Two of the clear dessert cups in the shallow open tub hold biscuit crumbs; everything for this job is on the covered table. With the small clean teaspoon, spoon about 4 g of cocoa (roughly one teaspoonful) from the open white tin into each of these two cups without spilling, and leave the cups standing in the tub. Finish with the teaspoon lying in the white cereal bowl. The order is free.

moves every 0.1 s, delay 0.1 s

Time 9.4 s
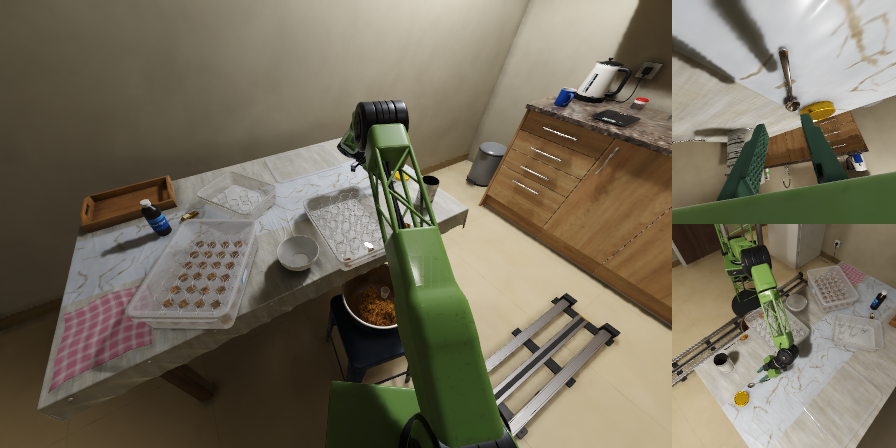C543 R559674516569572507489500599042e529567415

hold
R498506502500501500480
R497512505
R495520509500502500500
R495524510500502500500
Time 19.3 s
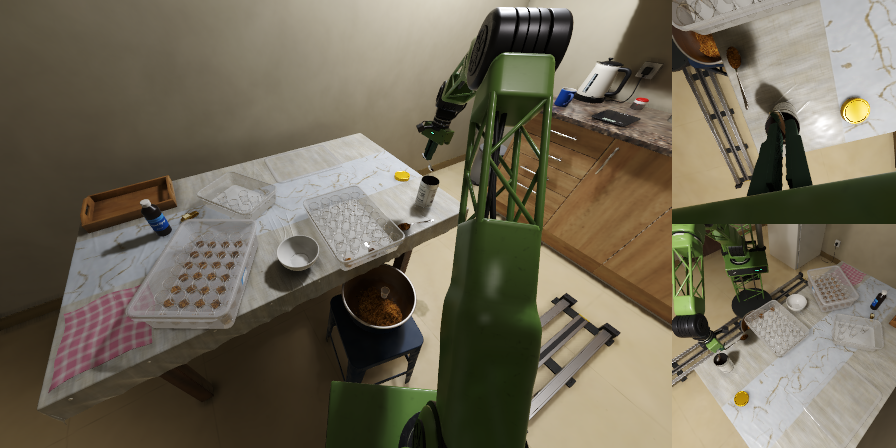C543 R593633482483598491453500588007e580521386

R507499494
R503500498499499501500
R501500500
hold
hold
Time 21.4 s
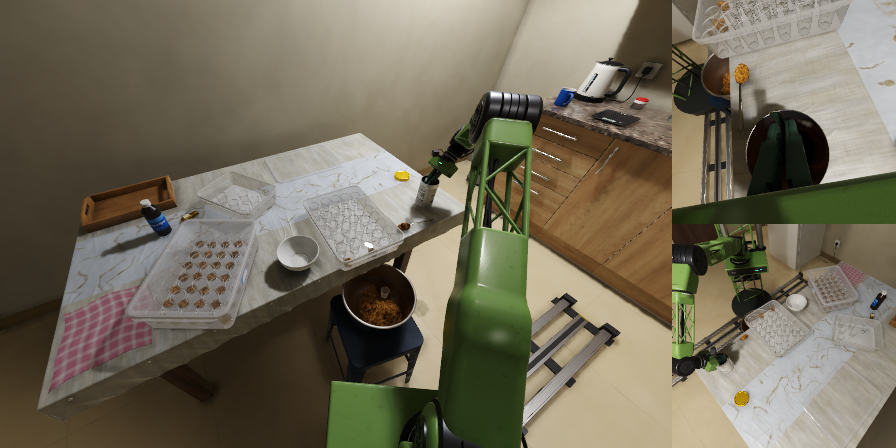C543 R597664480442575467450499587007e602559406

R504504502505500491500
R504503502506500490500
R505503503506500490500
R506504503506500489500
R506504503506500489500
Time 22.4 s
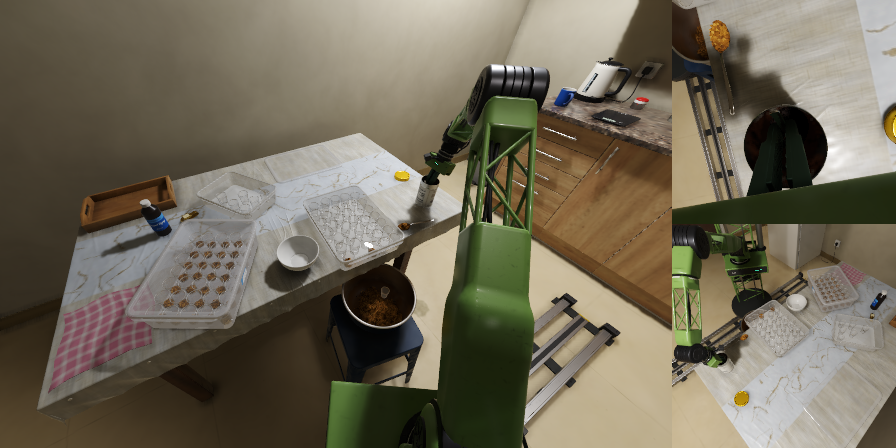C543 R600665482470594484450499587007e592542399

R492485496508500485500
R492489496508500484500
R493493496509500484500
R493495496509500484500
R493495496509500483500
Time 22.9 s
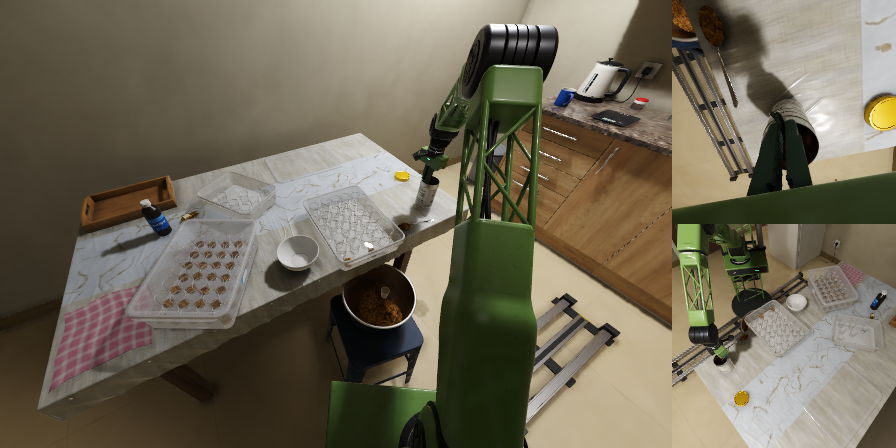C543 R595657479500600501450499587007e577523388

R494497497508500484500
R494499497508500485500
R495499497508500485500
R495499497508500485500
R496502498507500486500
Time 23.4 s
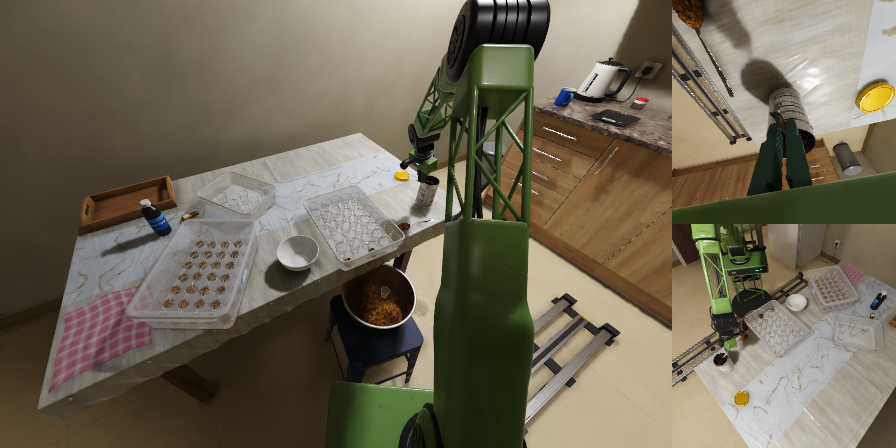C543 R592656478526595515450500587007e567517384

R496503498507500487500
R497502498507500487500
R497501498507500487500
R498502498508500487500
R498502499508500486500
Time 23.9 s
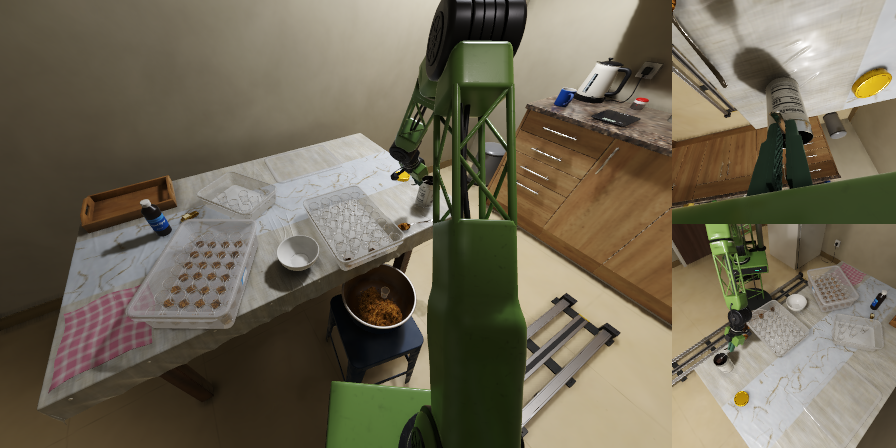C543 R591657476548583528450500587007e557516384

R499499500508500485500
R500497501508500485500
R501495501508500487500
R501495501506501490500
R501496500504501493500
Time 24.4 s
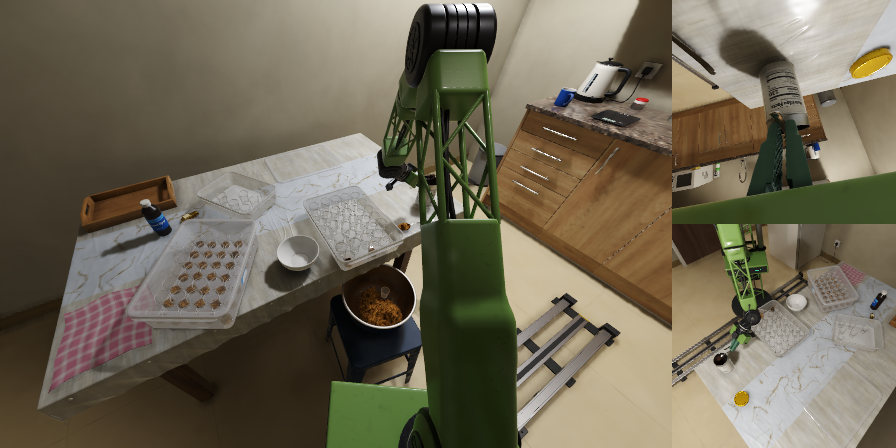C543 R590656476568561540450500586007e548521388

R501498500502500496500
R501500500500500499500
R500500500
hold
hold
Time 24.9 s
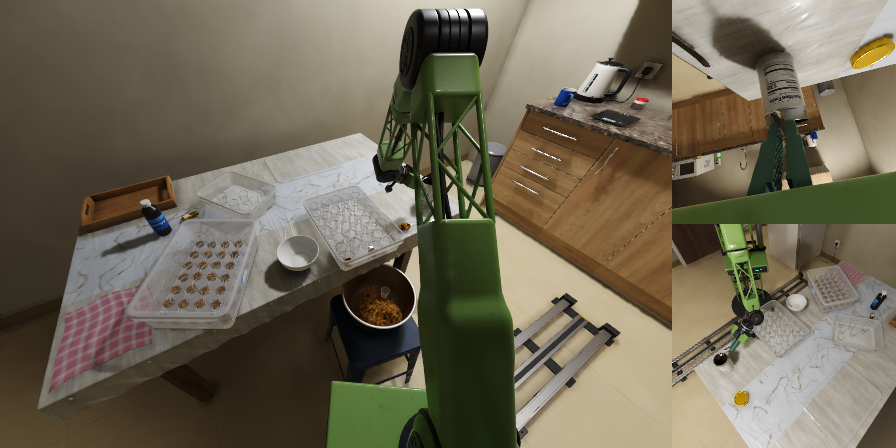C543 R590655476571557541450500587007e548521389

hold
hold
R498500498500501500500
R495500496500503500500
R489500493500505500500
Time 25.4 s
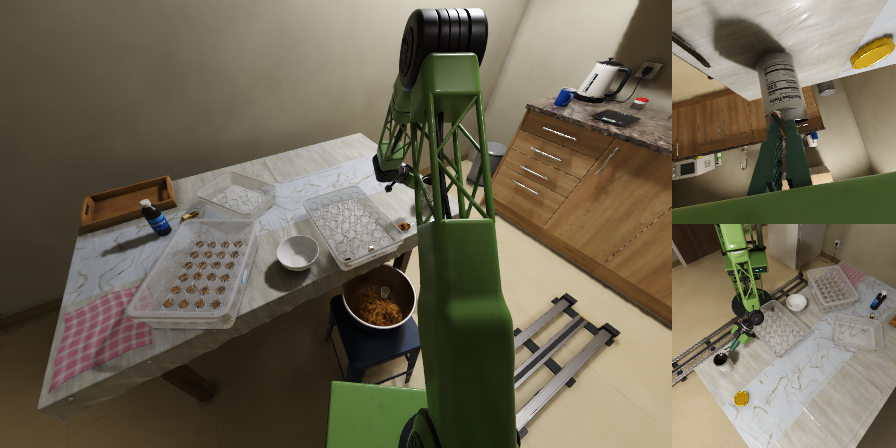C543 R590655476571557540451500587007e547521389

R484501489500508500500
R479500485500511500500
R475500482500514501500
R471501479499517501500
R468501477499519500500
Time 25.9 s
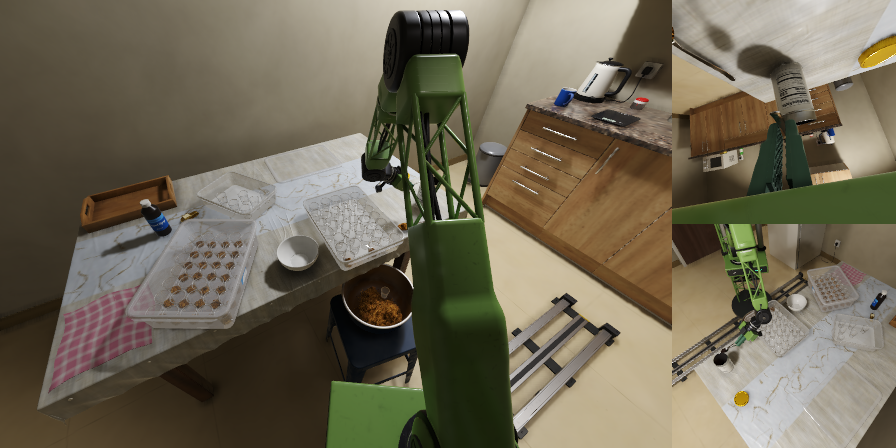C543 R581655469577558528466499594007e538522389

R468501476499519500500
R469501475499519500500
R470501476500519501500
R471502476500519501500
R473502476500520500500
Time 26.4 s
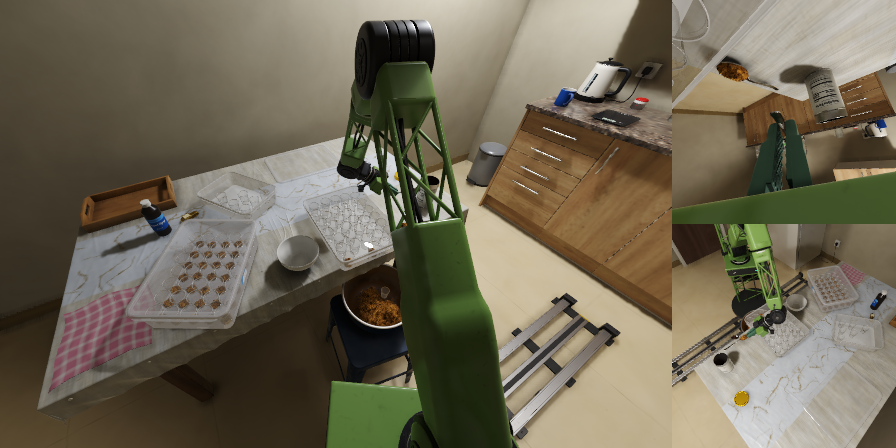C543 R564656456581559499501500600007e526525390

R473504476499520500500
R473504476499519501500
R475503475500519501500
R476504475500520501500
R477505475500520501500
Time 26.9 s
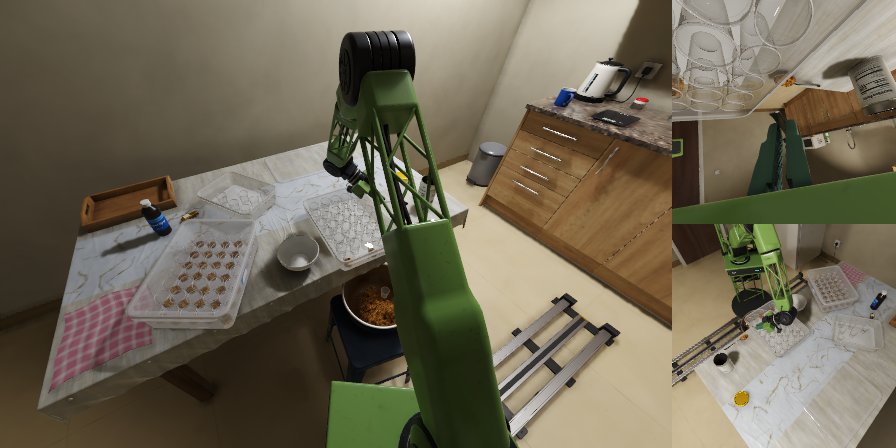C543 R548657441574559468540500592007e518530392

R478506475500519500500
R478506474500519500500
R479506474500520501500
R481505473500520501500
R483505475500518501500
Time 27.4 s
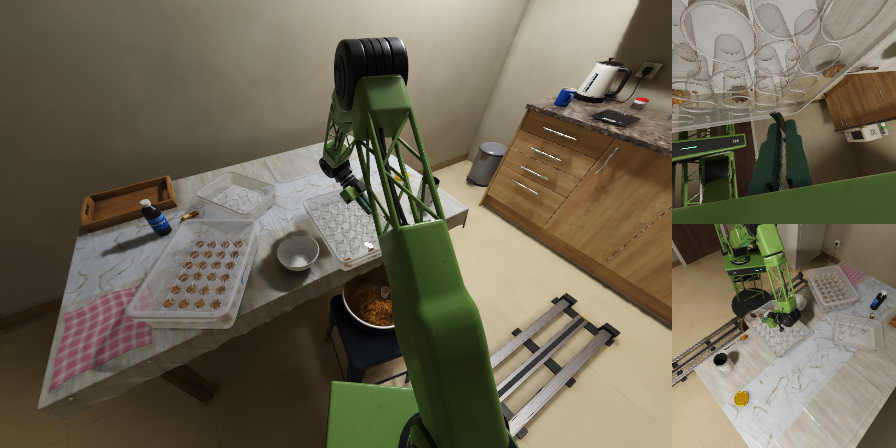C543 R536660428559560446567499574007e517532393

R485504477500515501500
R488503481500513500500
R491502485500510500500
R494502490500507501500
R497500494500504501500
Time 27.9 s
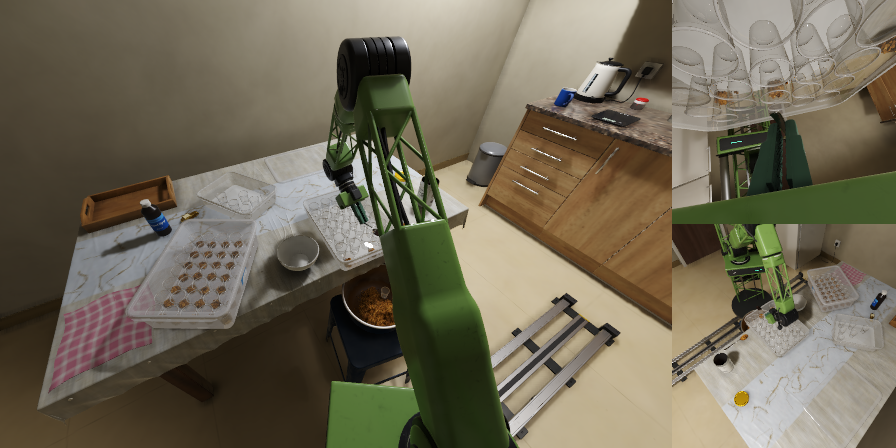C543 R529663417543561433584500554007e518531393

R499500498500502500500
hold
hold
hold
hold
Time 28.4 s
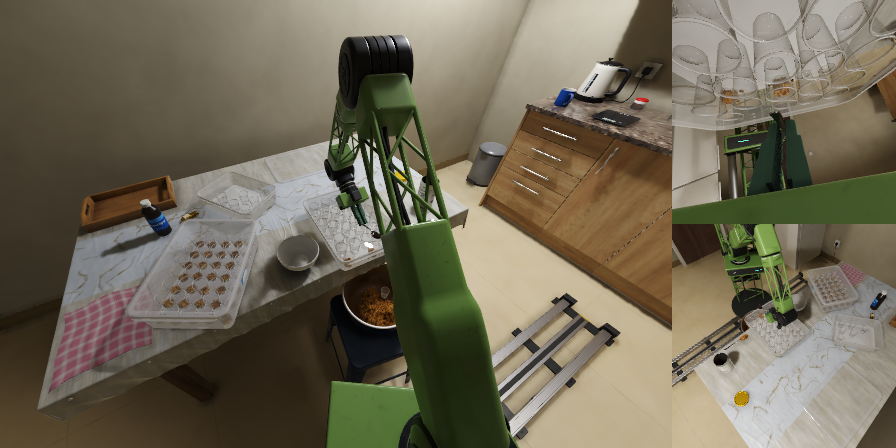C543 R528663415540561431587500550007e519531393

hold
R499504501502500501500
R499509504505500503500
R498512506508500505500
R498513507510500507500
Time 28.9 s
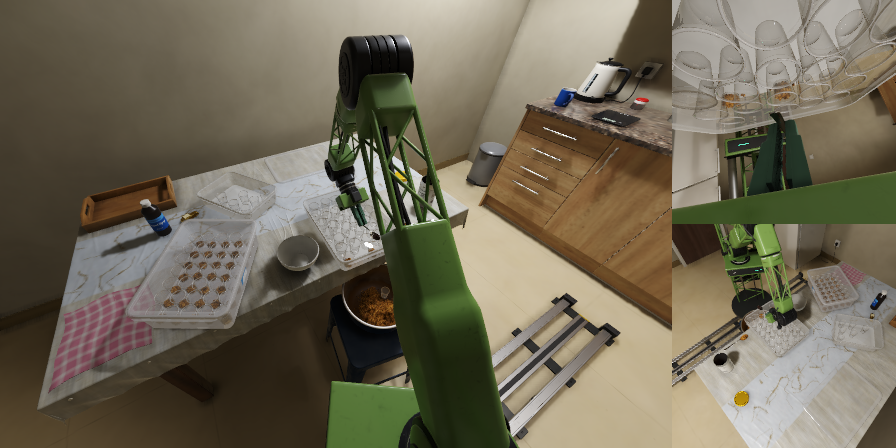C543 R528665416539564434587500550007e519531392

R498508505511500510500
R498501504511499513500
R498496503512499514500
R498497502512499513500
R498496500511499513500
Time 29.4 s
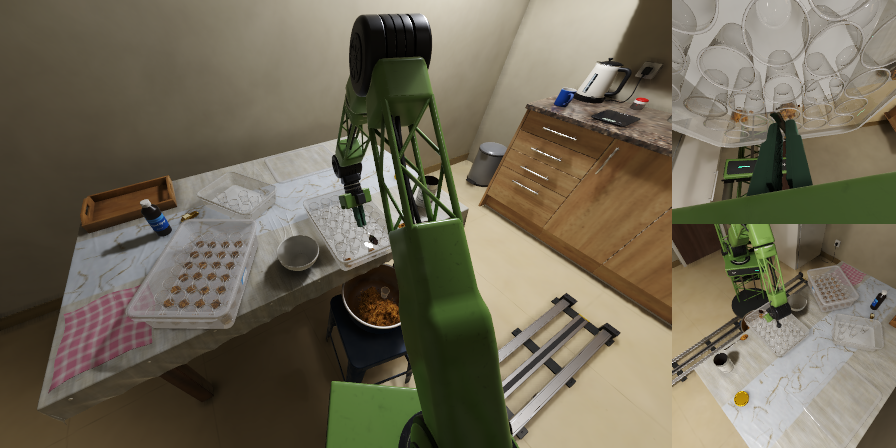C543 R526668419524582449585507552007e525521386

R498495500511498513500
R499494499511498513500
R499493498511498513500
R500493497511497513500
R501494497511497512500
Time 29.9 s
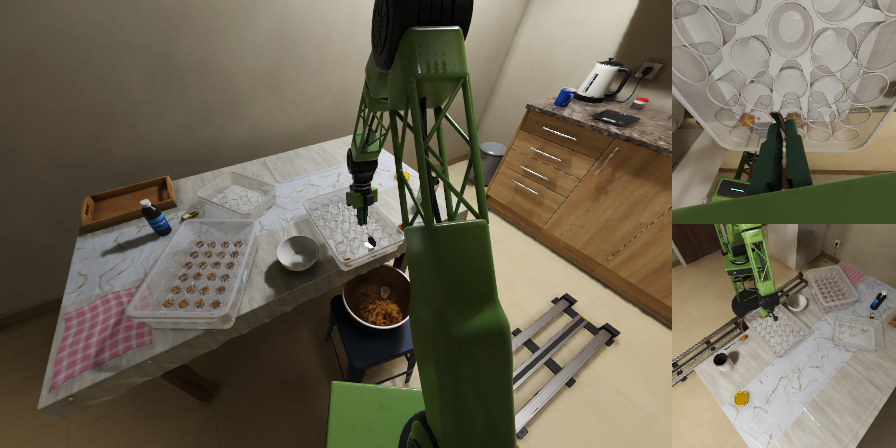C543 R525665418502595470580517558007e535507374

R501494497510497511500
R501493497509497510500
R501493496509497510500
R501494495509497509500
R502494495509497509500
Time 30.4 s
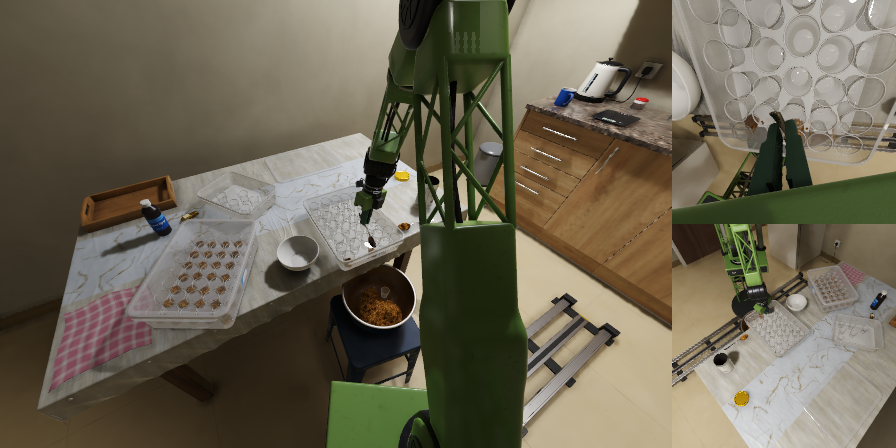C543 R526662417485598486573521565007e541500367

R502494495509496509500
R503494495510496509500
R503494495510496509500
R503494494509496509500
R503495494509496508500
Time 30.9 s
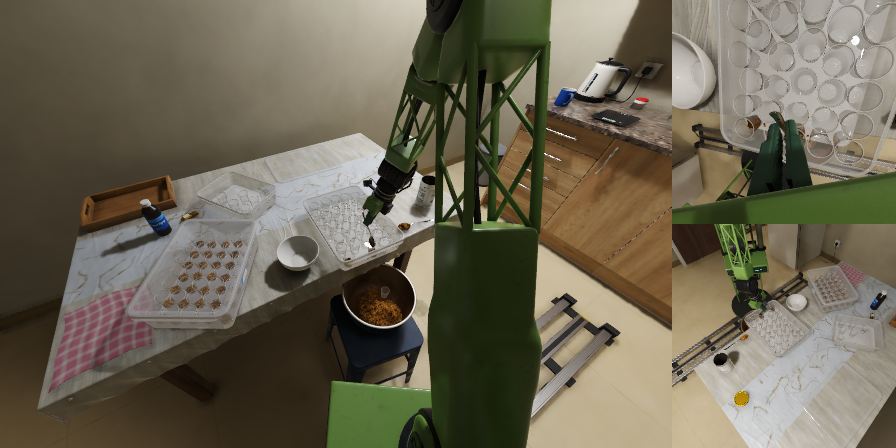C543 R527658414468595502564520574007e549495361

R503495494510495508500
R503495494510495508500
R503496494510495508500
R503496494510495508500
R503497494509496507500
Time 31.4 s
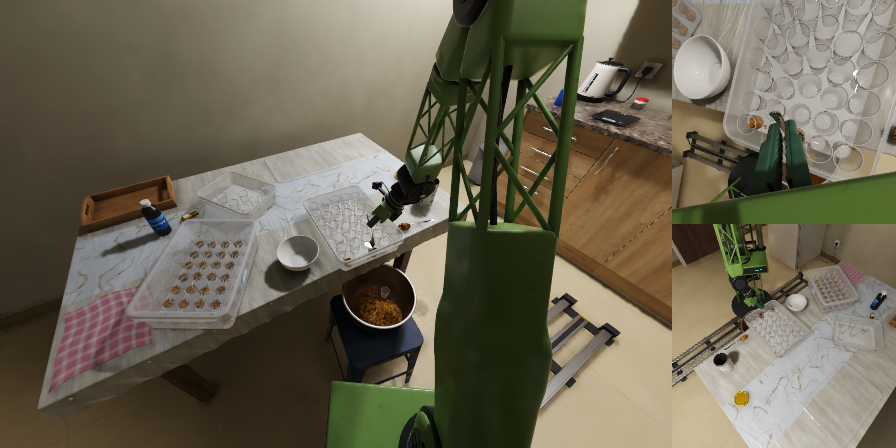C543 R529656410454587516555514582007e557493359

R502498496507497505500
R501498498
R500498499
R500493499
R501485500
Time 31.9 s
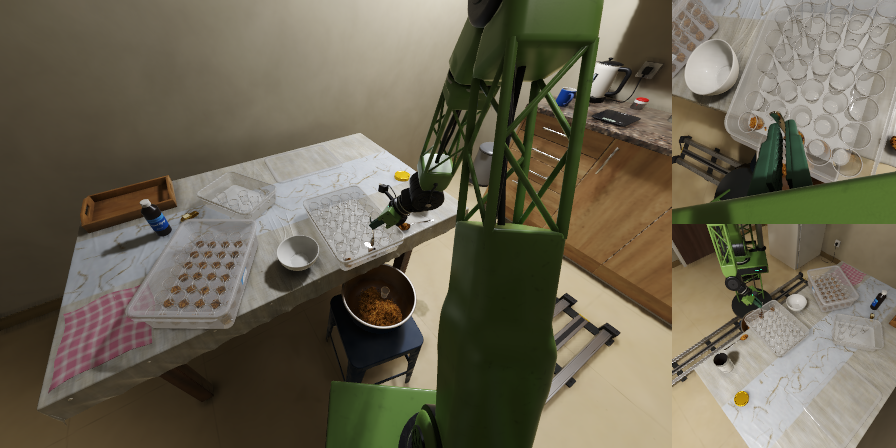C543 R530655409447582522551510586007e561493358

R502472502
R505465506
R513470516499501498500
R522481527498502497500
R529488535497502497500
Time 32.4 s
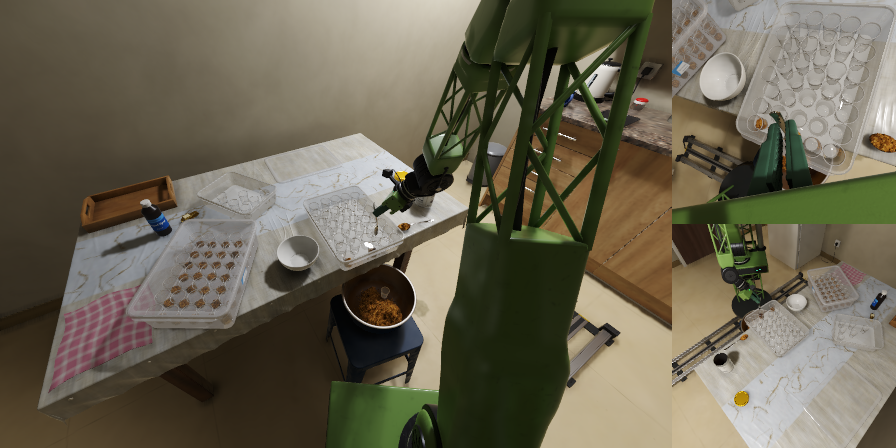C543 R533641412448582522551510585007e561485347

R533491538497502496500
R534494540497503495500
R534494540497503495500
R534493540498502495500
R534494539498502495500
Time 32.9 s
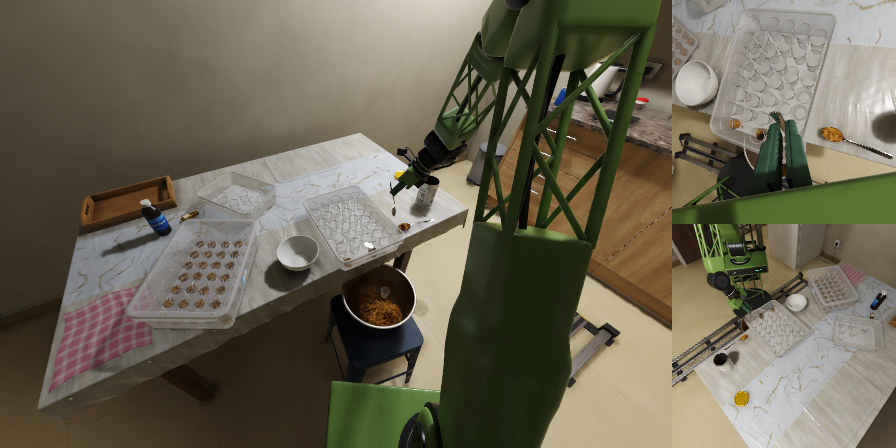C543 R552635435456588518556511582007e569490353

R533494539498502495500
R534493539498502495500
R534494539499502494500
R533494539499502494500
R533495539499502494500
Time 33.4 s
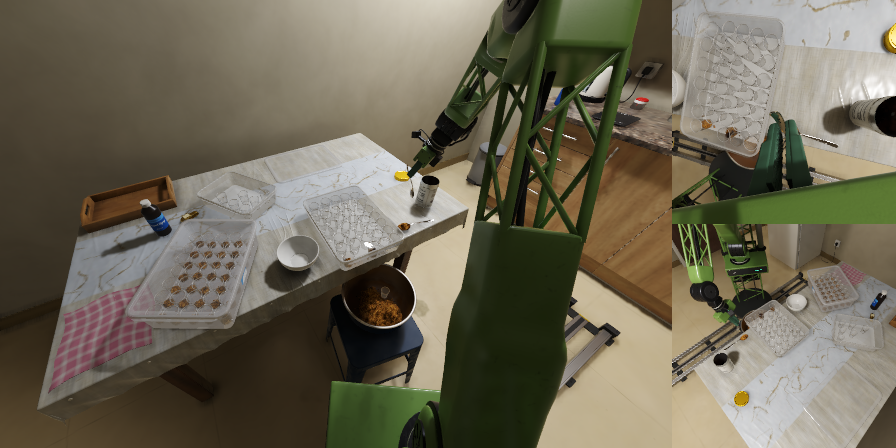C543 R569632455464592516559509580007e574496360

R534497540499502494500
R533500539499502494500
R533503539500502494500
R532504537500502494500
R529505534500502494500
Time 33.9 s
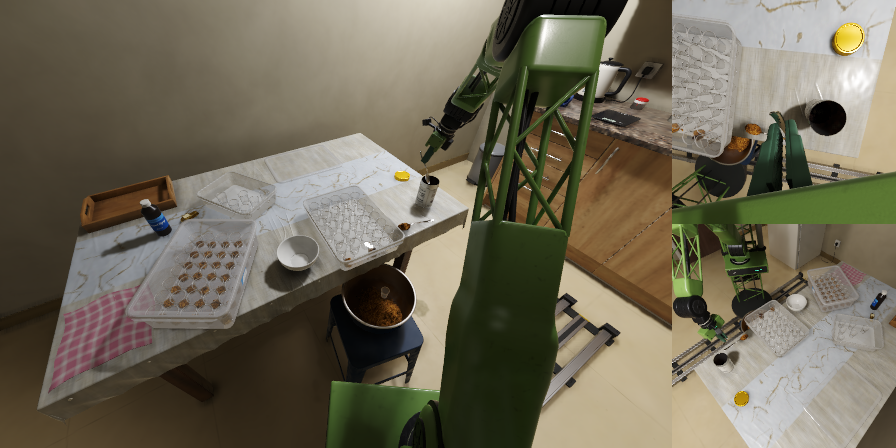C543 R588631476476596515563504578007e580508373

R522505526500501495500
R514503516
R506501507501500499500
hold
R499500500500500499500
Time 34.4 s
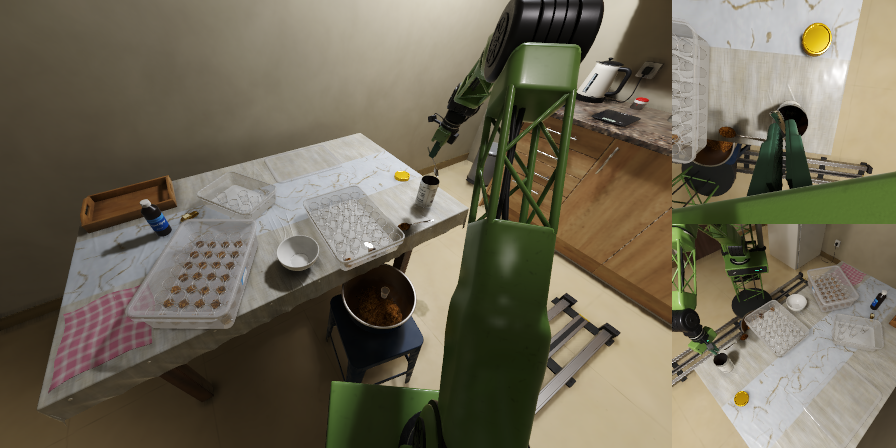C543 R598633488482597515564500577007e584516381

hold
R500500500
R500500500501500501500
R499504500502500503500
R499509501504500505500
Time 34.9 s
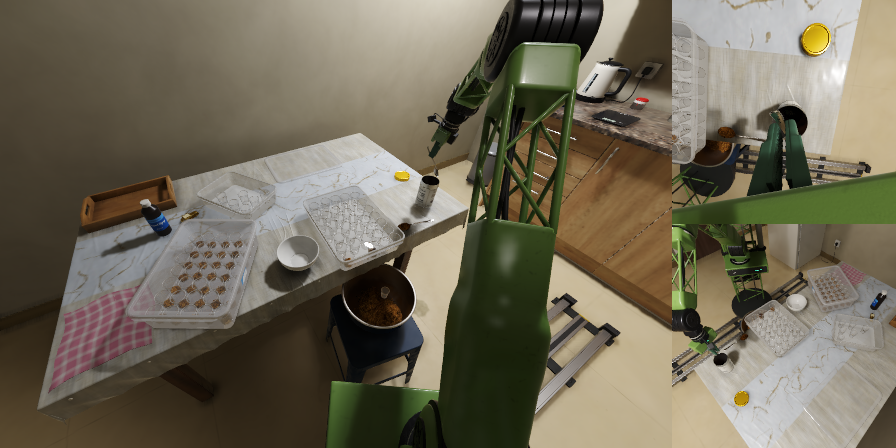C543 R598633488483597515564499577007e584516380

R498517502508500509500
R498523502511500513500
R499526501512500514500
R500528501512500514500
R500530501511500512500
